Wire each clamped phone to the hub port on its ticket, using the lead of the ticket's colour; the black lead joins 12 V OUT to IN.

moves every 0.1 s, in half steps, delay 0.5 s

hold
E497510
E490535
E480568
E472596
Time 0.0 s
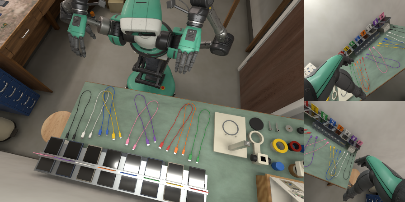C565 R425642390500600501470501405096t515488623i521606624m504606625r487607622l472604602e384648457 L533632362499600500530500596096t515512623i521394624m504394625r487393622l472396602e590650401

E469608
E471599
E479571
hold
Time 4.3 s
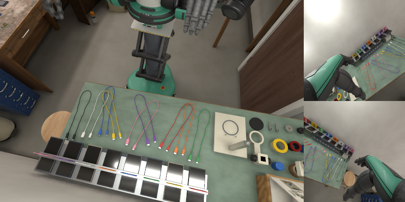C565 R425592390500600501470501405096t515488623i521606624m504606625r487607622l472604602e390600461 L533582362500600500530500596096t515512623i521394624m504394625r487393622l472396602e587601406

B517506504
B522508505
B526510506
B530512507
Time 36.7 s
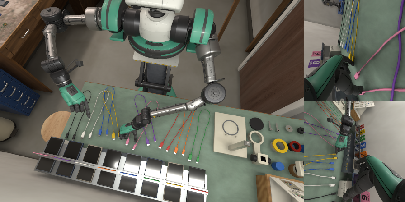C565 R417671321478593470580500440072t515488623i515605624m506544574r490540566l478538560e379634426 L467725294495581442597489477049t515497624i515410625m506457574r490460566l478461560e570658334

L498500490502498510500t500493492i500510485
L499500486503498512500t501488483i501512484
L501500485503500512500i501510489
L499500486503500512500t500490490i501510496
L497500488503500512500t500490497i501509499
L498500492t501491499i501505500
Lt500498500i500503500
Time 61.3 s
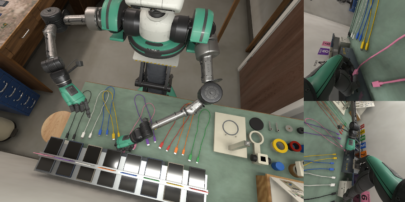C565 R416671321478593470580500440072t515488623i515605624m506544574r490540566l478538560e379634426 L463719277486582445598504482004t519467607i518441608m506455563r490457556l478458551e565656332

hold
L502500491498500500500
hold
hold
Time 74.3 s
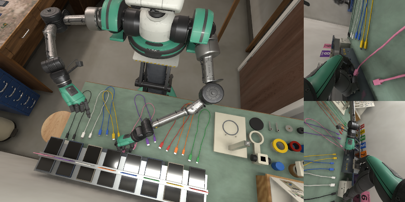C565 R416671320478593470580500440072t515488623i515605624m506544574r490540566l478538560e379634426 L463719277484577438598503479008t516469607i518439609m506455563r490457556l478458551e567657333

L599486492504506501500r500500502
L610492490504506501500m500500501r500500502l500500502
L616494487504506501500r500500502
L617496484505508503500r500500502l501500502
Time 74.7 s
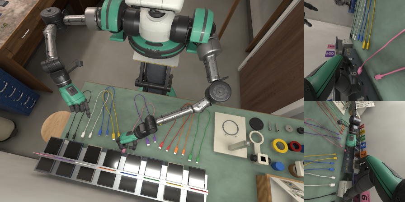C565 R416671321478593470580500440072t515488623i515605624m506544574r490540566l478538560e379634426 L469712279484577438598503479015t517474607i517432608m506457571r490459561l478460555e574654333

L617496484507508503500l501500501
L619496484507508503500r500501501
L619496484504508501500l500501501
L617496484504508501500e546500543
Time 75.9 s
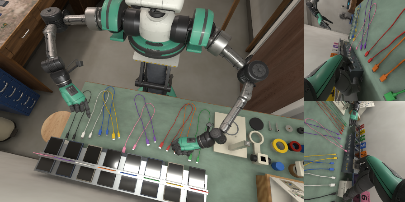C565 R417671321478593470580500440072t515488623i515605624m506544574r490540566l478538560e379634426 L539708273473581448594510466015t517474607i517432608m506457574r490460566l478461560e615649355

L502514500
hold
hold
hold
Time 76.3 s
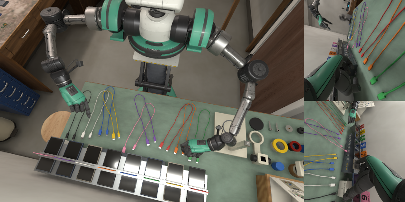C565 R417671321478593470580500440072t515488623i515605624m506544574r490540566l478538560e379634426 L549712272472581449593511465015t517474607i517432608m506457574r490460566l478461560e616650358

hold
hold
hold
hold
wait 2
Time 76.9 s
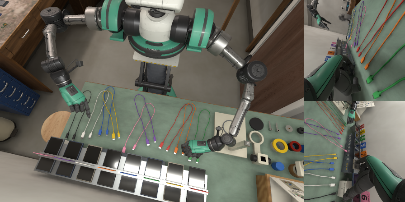C565 R417671321478593470580500440072t515488623i515605624m506544574r490540566l478538560e379634426 L550715272472581449593511465015t517474607i517432608m506457574r490460566l478461560e616651358

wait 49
L500500502t500504499i499496500
L501502504t498510500i498490500
L501502506t498515507i498485507
L504502507t498515514i498483516
L504502507t499513516i499490516
L504502507500502500500t503508511
L503502505t502503504i501499502
L501504504t500501501
L500508502t499501500i500498500
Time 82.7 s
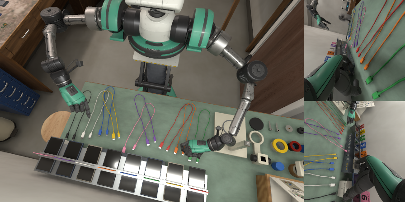C565 R417671321478593470580500440072t515488623i515605624m506544574r490540566l478538560e379634426 L550716273472581449593511465028t516483608i516423610m506457574r490460566l478461560e616651358

L500514502t499501500
L500524500
L500530500t499500500
L500526500
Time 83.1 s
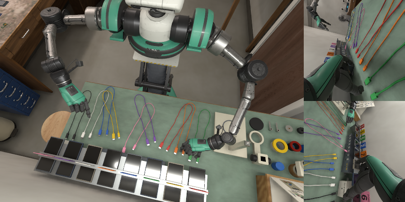C565 R417671321478593470580500440072t515488623i515605624m506544574r490540566l478538560e379634426 L551716274471581450593511464047t517496624i515412625m506457574r490460566l478461560e617651359

L500518500
L500508500
L502502500
L508500498
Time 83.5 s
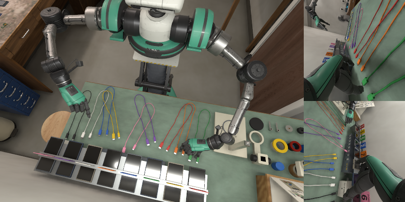C565 R417671321478593470580500440072t515488623i515605624m506544574r490540566l478538560e379634426 L551719275471581450593511464049t516497624i515410625m506457574r490460566l478461560e616653359

L514500497
L517500494
L519500492
L519500492e499494496
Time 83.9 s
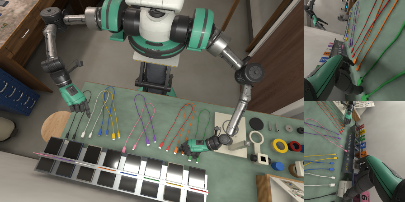C565 R417671321478593470580500440072t515488623i515605624m506544574r490540566l478538560e379634426 L551724275471581450593511464049t515497624i515410625m506457574r490460566l478461560e615655358

L517500492
hold
hold
hold
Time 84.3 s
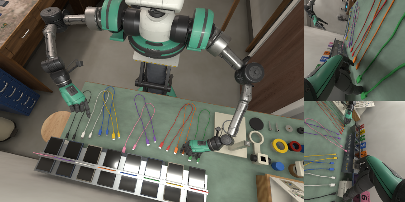C565 R417671321478593470580500440072t515488623i515605624m506544574r490540566l478538560e379634426 L553724274471581450593511464049t515497624i515410625m506457574r490460566l478461560e615655358

hold
hold
hold
hold
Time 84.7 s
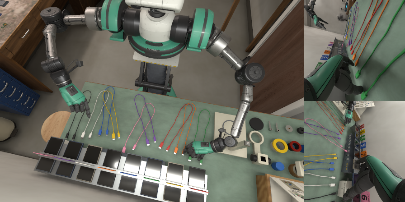C565 R417671321478593470580500440072t515488623i515605624m506544574r490540566l478538560e379634426 L557724272471581450593511464048t515497624i515410625m506457574r490460566l478461560e615654358

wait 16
L500498500
L500492500
L502484502
L502478502
L500476500
L502482500499500496500
L508488498496498491500
L513494501494498483500
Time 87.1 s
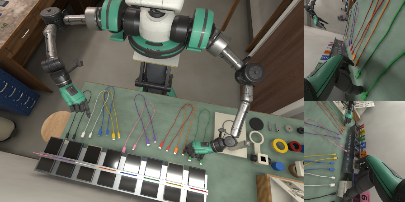C565 R417671321478593470580500440072t515488623i515605624m506544574r490540566l478538560e379634426 L556724272471582450593511464048t515497624i515410625m506457574r490460566l478461560e615654358

L515498503491498479500
L515500501491498479500
L515502501494498481500
L508506500
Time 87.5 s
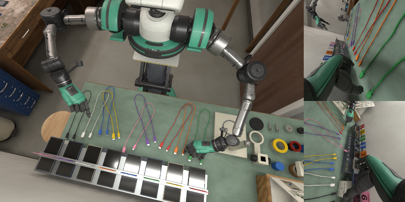C565 R417671321478593470580500440072t515488623i515605624m506544574r490540566l478538560e379634426 L557719273472582449593509464048t515497624i515410625m506457574r490460566l478461560e617652359

L502512500
L500518500
L500520500
L500518502
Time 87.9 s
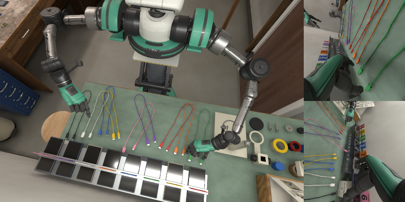C565 R417671321478593470580500440072t515488623i515605624m506544574r490540566l478538560e379634426 L560719273485582445594495466048t515497624i515410625m506457574r490460566l478461560e619649360

L498514500
hold
L498502500
L495500503
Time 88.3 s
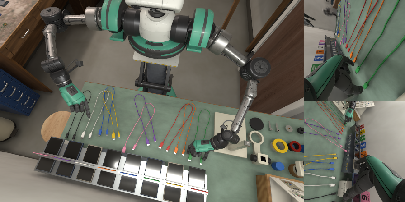C565 R417671321478593470580500440072t515488623i515605624m506544574r490540566l478538560e379634426 L562721272488582444594490466048t515497624i515410625m506457574r490460566l478461560e619649360

L489500507
L485498507
L483498508
L483500506
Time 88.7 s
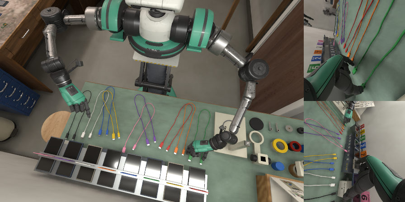C565 R417671321478593470580500440072t515488623i515605624m506544574r490540566l478538560e379634426 L561724272488582444594490466048t515497624i515410625m506457574r490460566l478461560e618650360

L485500505
L491500504
hold
hold
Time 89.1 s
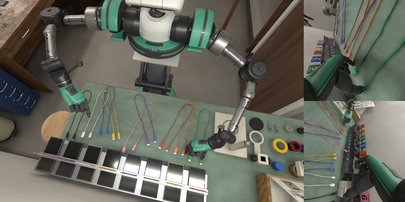C565 R417671321478593470580500440072t515488623i515605624m506544574r490540566l478538560e379634426 L559724273488582444594490466048t515497624i515410625m506457574r490460566l478461560e618650360

hold
hold
hold
hold
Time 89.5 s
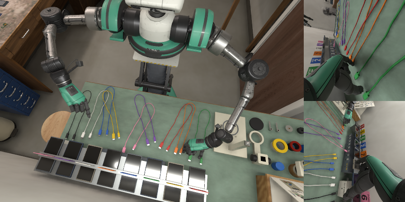C565 R417671321478593470580500440072t515488623i515605624m506544574r490540566l478538560e379634426 L556724274489582444594490466048t515497624i515410625m506457574r490460566l478461560e618650360

hold
hold
hold
hold
L500498500
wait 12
L499500496501502504500t501497497i500506492
L498500490502502510500t501492490i501511483
L497500486503500512500t501489483i501511484e492504490
L497498486503500512500t500491485i501509490
L499498486504502509500t500490491i501510497
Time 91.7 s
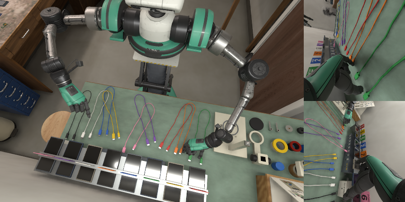C565 R417671321478593470580500440072t515488623i515605624m506544574r490540566l478538560e379634426 L556724274488582444594490466048t515497624i515410625m506457574r490460566l478461560e618650360

L497498488504502509500t501490497i501506499
L499500494502500508500t501495499i501505500
Li500503500
hold
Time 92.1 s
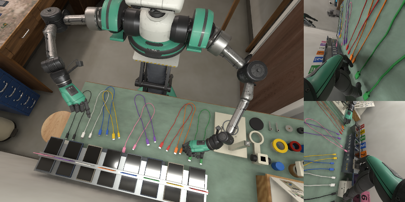C565 R417671321478593470580500440072t515488623i515605624m506544574r490540566l478538560e379634426 L556725273483582445594496465034t516488615i516421610m506457574r490460566l478461560e617651358

L500498500t500499500
hold
Lt500495499i501506498m500500499r500500499l501500499
Lt500498500i500501500m500500501r500500499l501500500
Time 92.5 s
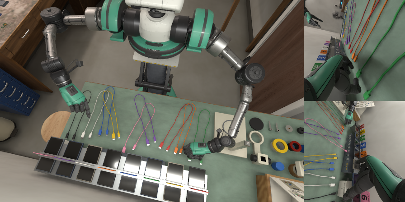C565 R417671321478593470580500440072t515488623i515605624m506544574r490540566l478538560e379635426 L555724271477582447594503465019t517477606i517431608m506457574r490460566l478461560e615653357

L500500500t500495499i500504499m499500500
L500506500t500500501i499497501m500500501r500500501
L500512500
L500516500
L498520500i500499500
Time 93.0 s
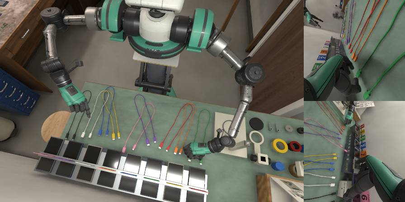C565 R417671321478593470580500440072t515488623i515605624m506544574r490540566l478538560e379635426 L555724270477581447594503465016t517476606i517433607m506456574r490460566l478461559e615653357

L500518502
L500512500
L500506500
hold
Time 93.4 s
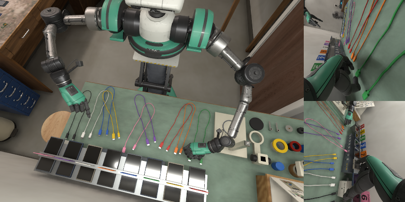C565 R417671321478593470580500440072t515488623i515605624m506544574r490540566l478538560e379635426 L555725270477581447594503465012t517473606i517434607m506457574r490460566l479461559e614654356

hold
hold
Lt502501501
hold
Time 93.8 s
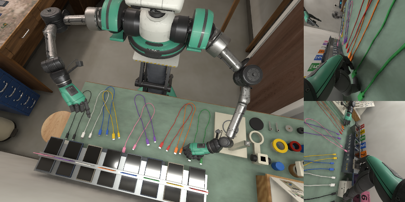C565 R417671321478593470580500440072t515488623i515605624m506544574r490540566l478538560e379634426 L555729270477581446594503465014t517473606i517433608m506457574r490460566l479461559e613656356

hold
L500504500502500500500
Lt503501501
hold
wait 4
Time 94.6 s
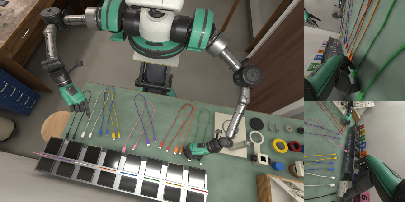C565 R416671321478593470580500440072t515488623i515605624m506544574r490540566l478538560e379635426 L555729270478582447594503465014t516473606i517433607m506457574r490460566l479461559e613656356

Lt503502502
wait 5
Lt502499501i500502500
Lt501495500i501505500
L500506500
Lt501496500i501505500
Li500505500
hold
Lt500498500i500504500
Lt501500500i500501500
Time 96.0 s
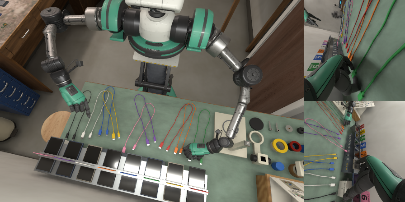C565 R417671321478593470580500440072t515488623i515605624m506544574r490540566l478538560e379635426 L555729270478582447594502465011t517472606i518436608m506457574r490460566l479461559e613656356

Lt501496498i501505498m500500498r500500498l500499499
Lt502492496i502509495m500500497r500500497l500500497
Lt502490496i502510495m500500497
Lt501490496i502512495m500500497r500500497l501500497
Lm500500497r500500497
Lm500500497r500500497l501499498
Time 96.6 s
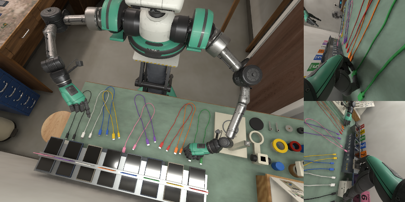C565 R416671321478593470580500440072t515488623i515605624m506544574r490540566l478538560e379635426 L555729270478582447594503465005t517469606i518440608m506457574r490460566l479461559e613656356

Li502512494m500500497r500500497l500500498
hold
Lm500500497r500499497l500500498
hold
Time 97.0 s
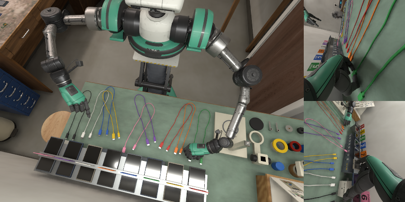C565 R416671321478593470580500440072t515488623i515605624m506544574r490540566l478538560e379635426 L555729270478582447594503465004t517467606i518440607m507457571r490460563l479461557e613656356

Lm500500497r500499498l500499498
hold
Lm500499498r499499499l500499499
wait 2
Lr500499499l500499499
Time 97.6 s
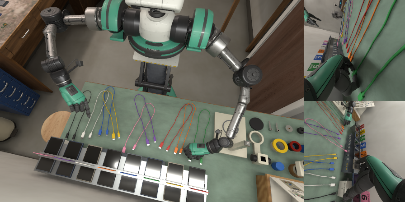C565 R416671321478593470580500440072t515488623i515605624m506544574r490540566l478538560e379635426 L555729270478582447594503465004t517467606i518440608m507456566r490460559l479460553e613656356

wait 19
L500494500
L498482502
L497460503t501492496i502510494r500499499
L494444510t500495498i501507496m500499499
L486432520t500497498i501506497
L478424529502500498500
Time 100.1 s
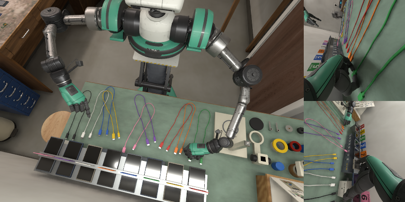C565 R416671321478593470580500440072t515488623i515605624m506544574r490540566l478538560e379635426 L555729270478582447594503465004t517467606i518440608m507455563r490458556l478458551e613656356

L463420547e528456523
L446422563503498497500
L428436571t499496498i501507496m500500501
L412454573503498497500i501506496
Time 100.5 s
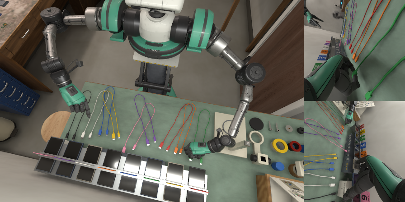C565 R417671320478593470580500440072t515488623i515605624m506544574r490540566l478538560e379635426 L554722271478582447594503465005t518467607i518441608m507455563r490457556l478458550e616652357

L398470568503498497500
L389484564506498499500
L386496558506498499500e463506453
L384502550504498499500e448510442
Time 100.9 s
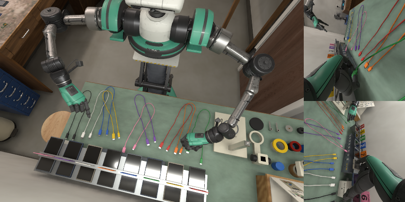C565 R417671321478593470580500440072t515488623i515605624m506544574r490540566l478538560e379634426 L546705281479583448594502466005t518467606i518441608m507454562r490457555l478458550e621644362

L382510539504498499500t500496498e434516435
L381518526503496497500t501495497i502508496e417522430
L387526497503496497500t501493496i502509495
L395536470t501492496i502510494
